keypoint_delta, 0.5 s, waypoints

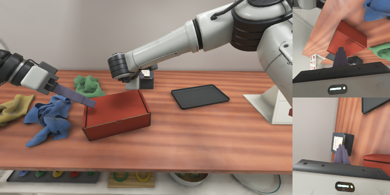R -25 299 519, 18 57 80, -1 81 -58, 0. L -182 268 289, 60 77 23, -71 37 60, 0. Base. Camera 394, 0 64 77, 100 0 0

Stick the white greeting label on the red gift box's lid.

R499431495500504498500497503 L499502506502495506501497504 B500500500
